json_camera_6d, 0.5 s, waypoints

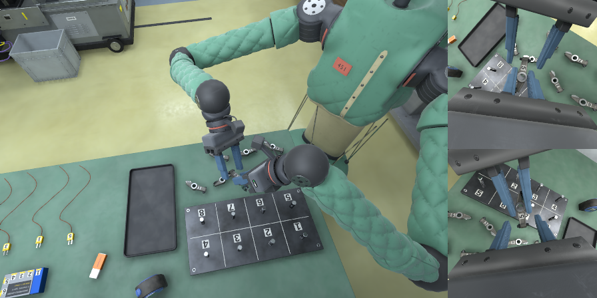R 23 59 653, 25 92 29, -68 38 -63, 50. L 47 80 638, -58 22 78, 69 -37 62, 21. Camera 723, -1 -52 -85
{"right": {"position": [0.023, 0.059, 0.653], "rotation": [0.692, 0.042, -0.720, -0.677, 0.384, -0.628], "gripper": 0.050}, "left": {"position": [0.047, 0.080, 0.638], "rotation": [-0.430, -0.901, -0.062, 0.692, -0.373, 0.618], "gripper": 0.021}}

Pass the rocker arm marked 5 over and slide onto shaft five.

{"right": {"position": [0.003, 0.009, 0.645], "rotation": [0.692, 0.042, -0.721, -0.677, 0.383, -0.628], "gripper": 0.050}, "left": {"position": [0.083, 0.097, 0.634], "rotation": [-0.556, -0.818, -0.149, 0.579, -0.509, 0.636], "gripper": 0.000}}
